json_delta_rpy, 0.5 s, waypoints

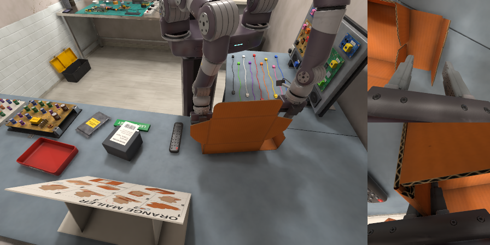R 407 -158 31, 49 -8 -87, 17 99 0, 12. L 449 158 112, -3 -9 -100, 16 98 -9, 55. Base. Camera 837 -334 659, -65 14 -75, 23 97 -2

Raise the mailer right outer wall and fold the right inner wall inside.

{"right": {"position": {"x": -0.4, "y": -0.6, "z": -4.8}, "rotation": {"roll": 0.0, "pitch": -0.5, "yaw": 0.1}, "grip": 0.00}, "left": {"position": {"x": -1.1, "y": -2.1, "z": -90.6}, "rotation": {"roll": 0.0, "pitch": 0.0, "yaw": -0.1}}, "base": {"forward": 0.0, "left": -0.1, "turn_left": 0.0}}
